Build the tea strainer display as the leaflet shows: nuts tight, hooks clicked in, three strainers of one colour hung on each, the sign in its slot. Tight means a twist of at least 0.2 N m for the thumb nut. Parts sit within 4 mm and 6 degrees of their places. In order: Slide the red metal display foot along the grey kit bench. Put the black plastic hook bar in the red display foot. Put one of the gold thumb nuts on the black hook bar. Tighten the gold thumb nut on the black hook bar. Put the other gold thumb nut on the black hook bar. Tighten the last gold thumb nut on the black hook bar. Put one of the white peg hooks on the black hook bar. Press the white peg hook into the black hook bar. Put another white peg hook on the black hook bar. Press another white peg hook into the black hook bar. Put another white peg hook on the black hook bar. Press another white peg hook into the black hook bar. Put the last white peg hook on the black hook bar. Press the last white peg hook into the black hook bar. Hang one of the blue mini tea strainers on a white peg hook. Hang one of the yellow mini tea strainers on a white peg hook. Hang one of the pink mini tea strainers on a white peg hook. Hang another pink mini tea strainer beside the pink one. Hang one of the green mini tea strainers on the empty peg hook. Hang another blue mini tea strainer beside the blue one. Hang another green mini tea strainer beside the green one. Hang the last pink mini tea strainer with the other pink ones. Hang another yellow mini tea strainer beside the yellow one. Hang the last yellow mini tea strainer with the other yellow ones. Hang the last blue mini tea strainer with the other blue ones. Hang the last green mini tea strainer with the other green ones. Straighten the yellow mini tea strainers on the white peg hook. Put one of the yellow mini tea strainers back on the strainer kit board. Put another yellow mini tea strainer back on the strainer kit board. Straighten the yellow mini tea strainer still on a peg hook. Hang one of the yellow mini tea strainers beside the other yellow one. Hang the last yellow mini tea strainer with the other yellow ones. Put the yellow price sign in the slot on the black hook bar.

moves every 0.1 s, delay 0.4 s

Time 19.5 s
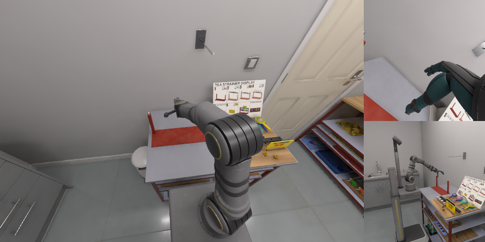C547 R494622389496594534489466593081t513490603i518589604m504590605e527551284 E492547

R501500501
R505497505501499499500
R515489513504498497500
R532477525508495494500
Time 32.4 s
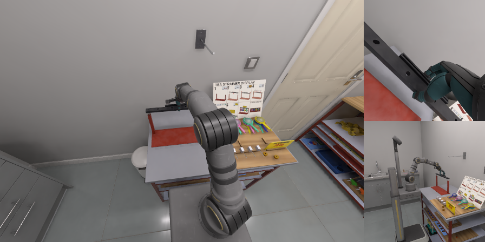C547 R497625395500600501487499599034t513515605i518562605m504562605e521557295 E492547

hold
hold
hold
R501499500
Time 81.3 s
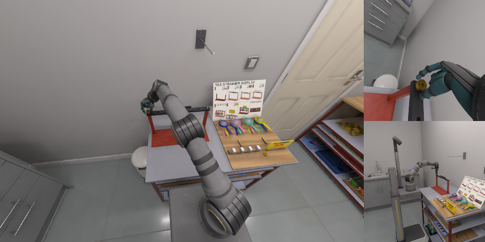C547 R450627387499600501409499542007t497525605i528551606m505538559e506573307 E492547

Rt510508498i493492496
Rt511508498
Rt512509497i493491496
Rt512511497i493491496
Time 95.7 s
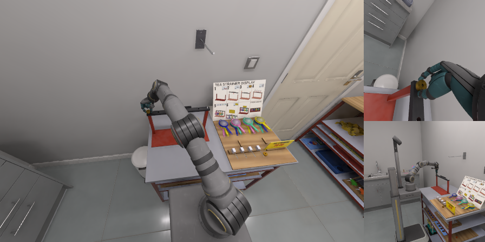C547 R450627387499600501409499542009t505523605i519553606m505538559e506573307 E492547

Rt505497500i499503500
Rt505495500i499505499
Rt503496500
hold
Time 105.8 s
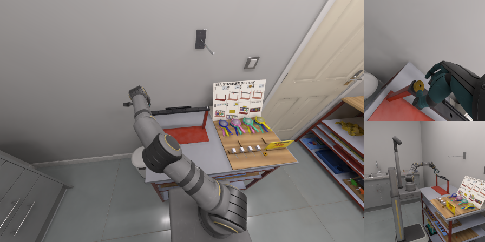C547 R450625388500600501496499600021t513516591i514563592m505536562e488577291 E492547

R501499501500475500500
R501499500500475500500
R500499500499475501500
R501499500500475501500
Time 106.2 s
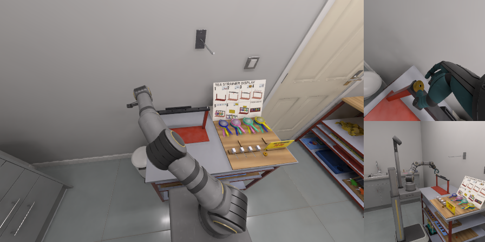C547 R450625388500600501476500597021t513516591i514563592m505536562e491574291 E492547

R501499501499475501500
R501499501500475500500
R501499501500475500500e512503516
R501499501500476500500
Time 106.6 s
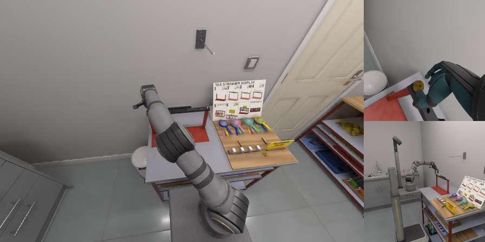C547 R450625388501600500451500587021t513516591i514563592m505536562e497570295 E492547

R501499501500479501500
R501499500500484501500
R502499500
R502500500
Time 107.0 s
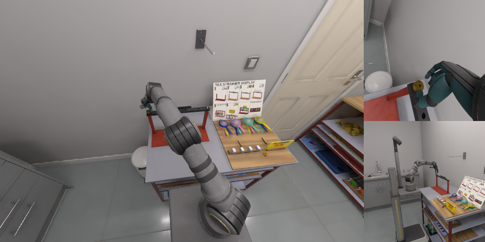C547 R450625388501600501429500571021t513516591i514563592m505536562e502570300 E492547

R501503500500498500500
R501507500
R501510500
R501511500
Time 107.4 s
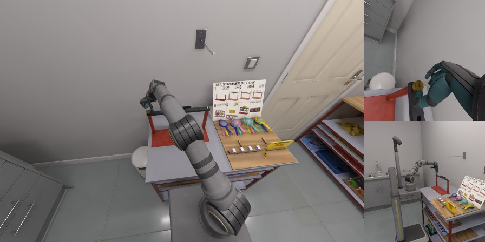C547 R450625388500600501418499558021t513516591i514563592m505536562e505571303 E492547

R501508500
hold
hold
Rt501503499i501497500
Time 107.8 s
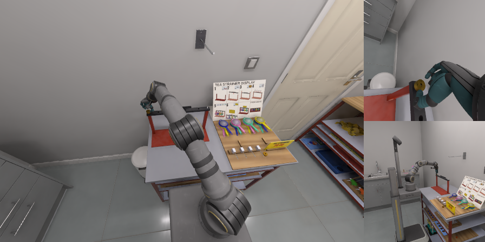C547 R450627388500600501418500557021t513516591i514563592m505536562e505571304 E492547

Rt501509499i501492500
Rt501506499i500498499
Rt501509497i501491496m500500498
Rt500496500i501497500m500500501
Ri500498501m500500501
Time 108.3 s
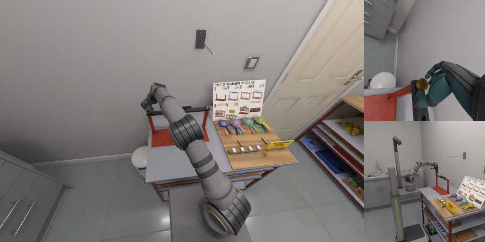C547 R450629388500600501418500557021t513516591i514562592m505536562e505572304 E492547

Rt500506498i501494498m500500499
Rt501516494i502486492m500500497
Rt502522491i504482489
Rt502517494i503485492m500500497
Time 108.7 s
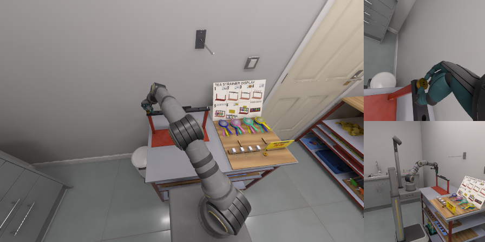C547 R450629388500600501418500557012t514521590i515556590m505536561e505572304 E492547

R501500501500502500500t502519492i503482491m500500497
R501500501500508500500
R501500501500514500500t502520491i503481489m500500497
R500501499500519500500t502522489i502479487
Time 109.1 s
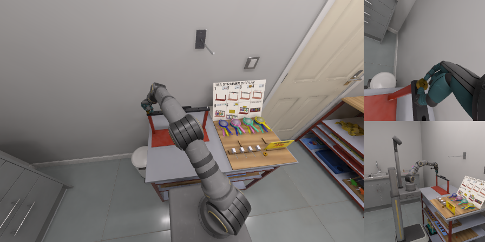C547 R450628388500600501418500557012t514521590i515555591m505536560e505572304 E492547

R500501499500522500500t502523488i501479486m500500497
R501501500500524500500
R502501501500524500500t506523487
R502501501500524500500m500501499
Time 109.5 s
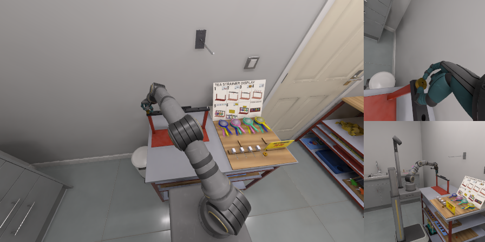C547 R450628388500600501422500562011t515522591i518555592m505536557e504571303 E492547

R502501501500523501500
R502501501500517501500
hold
R502501501500505500500
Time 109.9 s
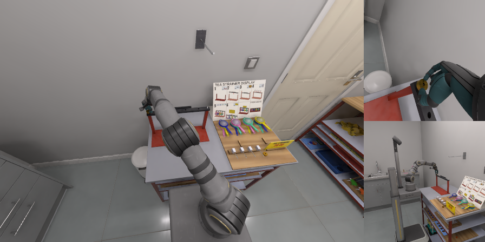C547 R450627388500600501439500579011t510522591i515555591m505536554e500568299 E492547

hold
hold
Rt510522487m500501499
R502501501500505500500
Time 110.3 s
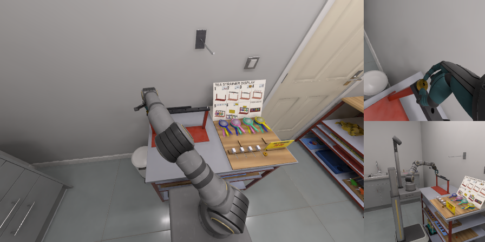C547 R450626388500600500455500589011t509523591i515555592m505537553e496569295 E492547

R502501501500512500500
R502501501500518500500i503480487
R501501500500522500500
R501501500500520500500
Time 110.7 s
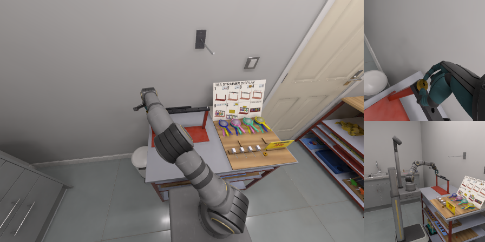C547 R450628388500600500456500590011t509523591i515555592m505538553e496571295 E492547

R501501500500514500500
Rt510521488
hold
hold
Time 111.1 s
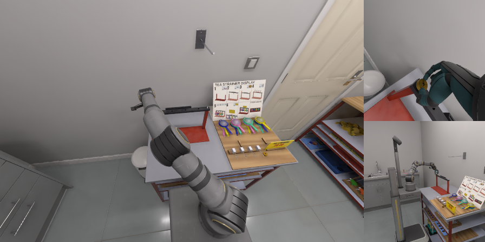C547 R450628388500600500469500595011t510523591i517555592m505538552e493572293 E492547

Ri502480488
Rt509516492i501483491
Rt503506498i500494498
Rt500499500i501500500
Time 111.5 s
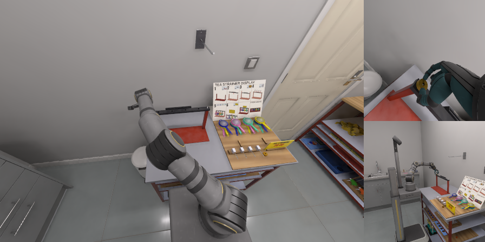C547 R450628388501600500479500598011t509523591i517555592m505538552e491574292 E492547

Ri501501500
Rt500498500i501502500
Rt500497500i501503500
Rt500493501i500506500m500499501
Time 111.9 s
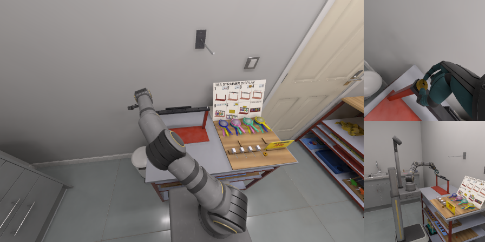C547 R450628388501600500479500598011t509523591i515555592m505538552e491574292 E492547

Rt502493500i498506500m500499505
Rt503496500m500498506
Rt503499499i497502500m500499507
Rt503501499m500500505
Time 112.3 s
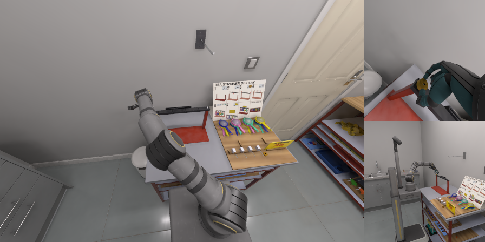C547 R450628388501600500480500598014t509521591i517557592m505538552e491574292 E492547

Rm500500504
hold
hold
R501492501
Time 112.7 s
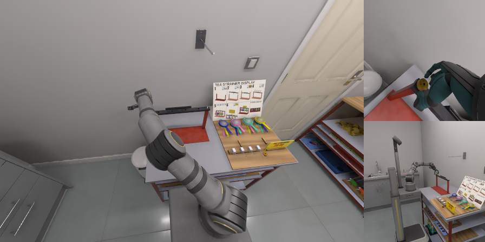C547 R450629388501600500481500598022t511515591i515563592m505536558e491574292 E492547

R501484500e500499499
R501478501
R501478500
R501484500
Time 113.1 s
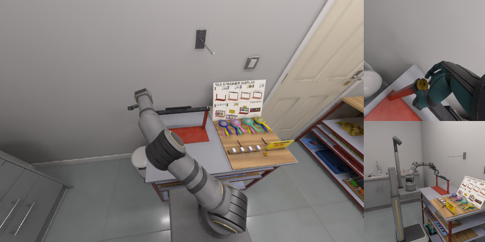C547 R450629388501600500481500598021t513516590i514563592m505536562e491574292 E492547

hold
hold
hold
hold
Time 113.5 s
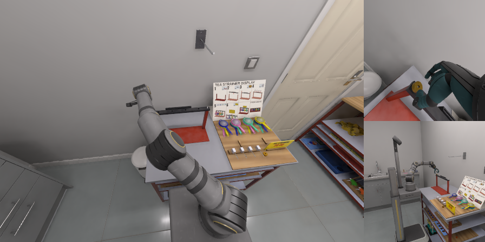C547 R450623388501600500480500598021t513516590i514563592m505536562e491574291 E492547

hold
Rt500499503i499503504
Rt501492511i499511511
Rt502482513i499520512
Rt500478510i500522507
Rt500481504i501514502
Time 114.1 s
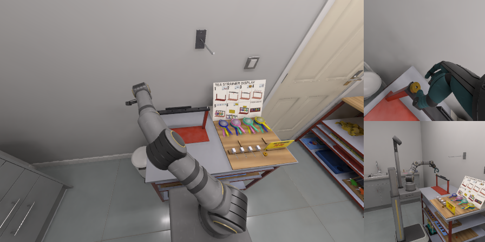C547 R450621388501600500481500598021t513516590i514563592m505536562e492574291 E492547

Rt498489500i501506499
hold
hold
R511496502499501502500
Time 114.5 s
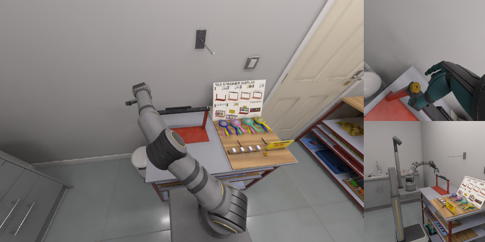C547 R450621388501600500481500598051t514497604i512586604m505536562e492574291 E492547

R522493504498502503500
R541489506497504504500
R557487506495505506500t500502500i500497500
R572485505494507507500t500508501i500492500
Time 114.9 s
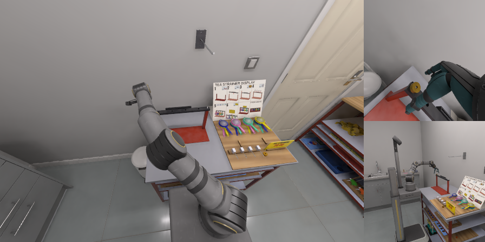C547 R450621388501600500481500598058t513490603i513586605m505536562e492574291 E492547

R582485503494508509500t500512501i500489500
R588486500494508509500t500514501e538472495
R591488497494509509500t500513500i500492499
R592491494495509509500t500512500i500489500
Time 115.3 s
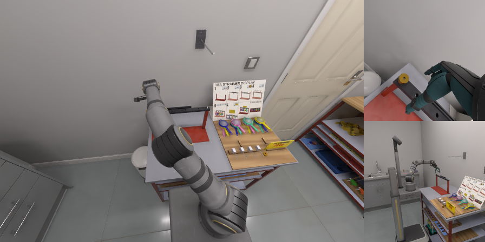C547 R462618389496600497484502599056t513491604i513583606m505536562e496569291 E492547

R593494492495510509500t500512500i500488500
R592497489497510509500t500503500i500497500
R591500486497510509500t501516498i501485497m500500499
R590503482498511508500t500501500i500498500m500500501
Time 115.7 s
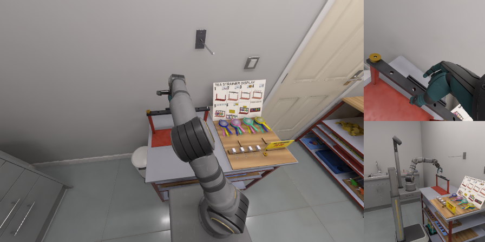C547 R489614389485599492493507599035t513506605i513571605m505536562e508560290 E492547

R590506479499512508500t500503500
R589509477500513507500m500500501
R588512475501513507500i499502500e522495494
R586514472501514506500
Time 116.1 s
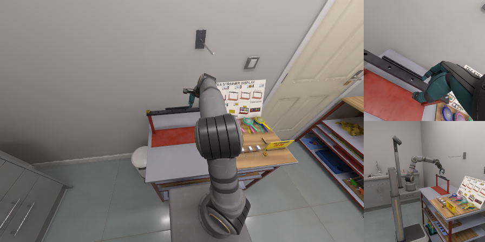C547 R517613385474596491503511599017t513518604i514559605m505536562e521553287 E492547

R585516470501514505500
R584518468501515504500
R583520466501515504500
R581523464502516504500
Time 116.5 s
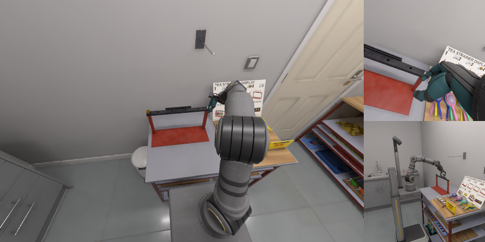C547 R544616378465594495516511598019t513518605i513561605m505536563e530551284 E492547

R579525463502516504500
R578527461502517503500
R577529460502517503500e522514528
R576530459503517502500e528518530
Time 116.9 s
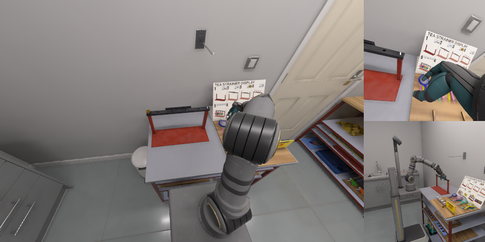C547 R570621368460592502530511595019t513518605i513561605m505536563e535551285 E492547

R575531459504517502500
R574533459505517501500
R574535459505517501500
R573539460506517501500
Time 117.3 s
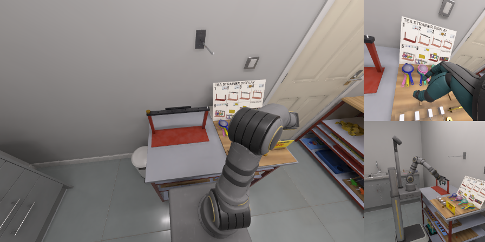C547 R595630356457590512546510588019t513518605i513561605m505536563e541553291 E492547

R571542462506517500500
R565548467507516500500
R556553475507515499500e550544506
R535554489506512499500e537540507
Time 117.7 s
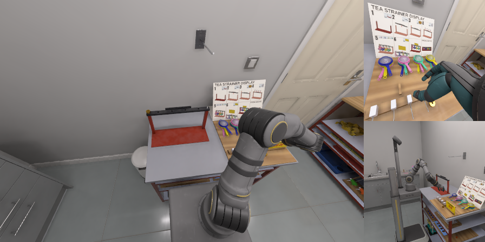C547 R618640344459588524561507579019t513518605i513561605m505536563e553560300 E492547

R514551503
R498542511
R492532513
R493520510
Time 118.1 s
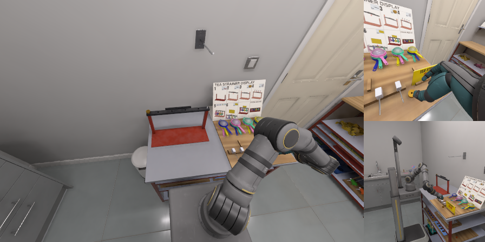C547 R638653333464585537574502567019t513518605i513561605m505536563e569571303 E492547

R495510506
hold
hold
hold
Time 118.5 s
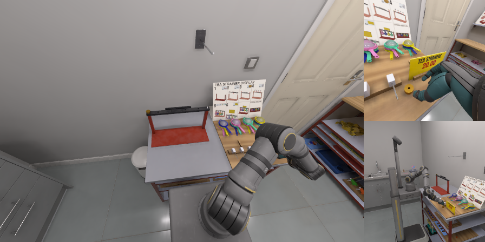C547 R639668336466585541577500564019t513518605i513561605m505536563e576581306 E492547

hold
hold
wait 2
R499500501
hold
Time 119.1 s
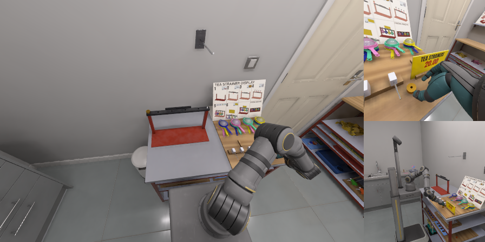C547 R639670337466585541577500564019t513518605i513561605m505536563e576582306 E492547

hold
R496506504t499498500i500502500
R494512508
R491518511t500498500
R491519512
R492518511
R494515508
R495510506
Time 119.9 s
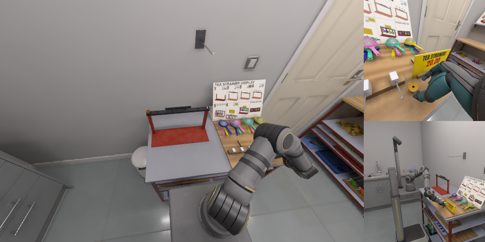C547 R637670338466585541577500564021t512516605i513563605m505536563e575581307 E492547

R498505503
hold
Rt500504500i500498500
Rt500506500i500492500
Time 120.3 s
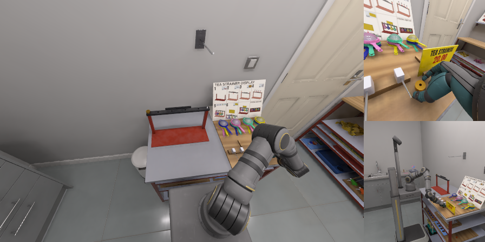C547 R635677342466585540577500564021t513516605i513563605m505536563e576585309 E492547

Ri500490500
Rt500505500i500495500
Rt499505500i500495500
Rt500503499i501497499
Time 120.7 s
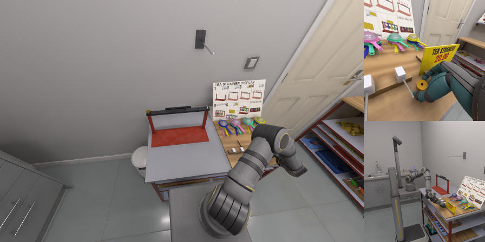C547 R635678342466585541577500564020t513517605i513562605m505536563e576586309 E492547

Rt500506498i501493498m500500498
Rt501510497i502489497m500500497
Rt501511497
Rm500500497
Ri501490497m500500497
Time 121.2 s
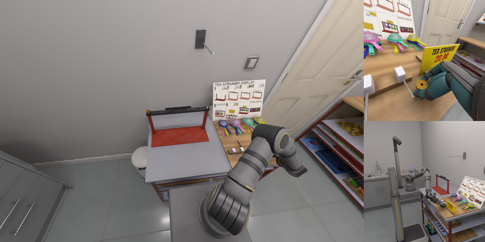C547 R635678342466585541577500564012t513521605i512556606m505536563e576586309 E492547

hold
Rm500500497
hold
hold
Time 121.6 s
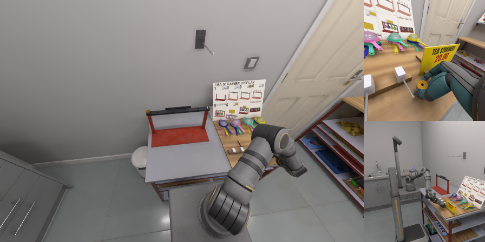C547 R635678342466585541577500564011t513522604i513554605m506536560e576586309 E492547

R502493498m500500498
R504486495
R508475490
R511467486m500501498
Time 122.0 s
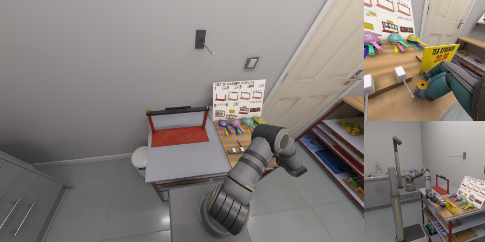C547 R635678342466585541577500564011t513522604i513554605m506536556e576586309 E492547

R508459485500498501500
R502452489500495501500e490477491
R484445501499489502500
R466441514499484504500
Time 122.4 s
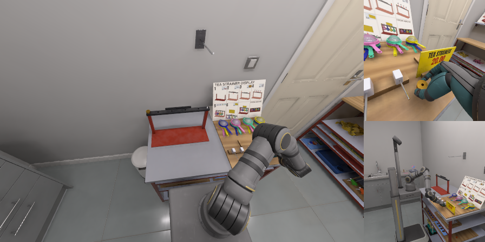C547 R636674340466585541577500564011t513522604i513554605m506537554e576584308 E492547

R450442527499479505500
R441446536499477505500
R436450543499476504500
R434454547500477503500
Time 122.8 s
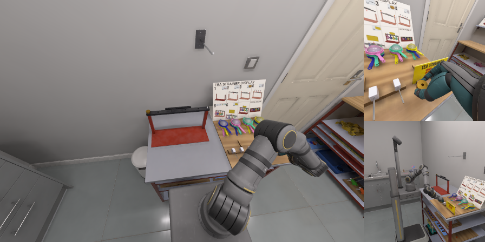C547 R635657337463585538573501568011t513522604i513554605m506537553e572575305 E492547

R433456550500478503500e465481496
R433458551500478502500
R433459551500479502500
R433461551501479501500
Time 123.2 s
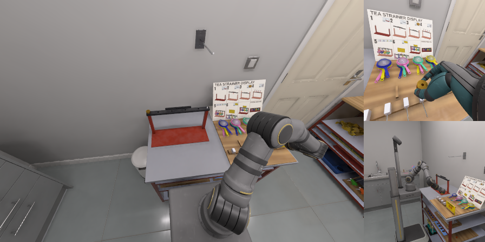C547 R618642348451583527554505584011t513522604i513554605m506537553e562567303 E492547

R431462550501480501500
R430463550501480500500
R429464549501481499500
R428466549502481499500
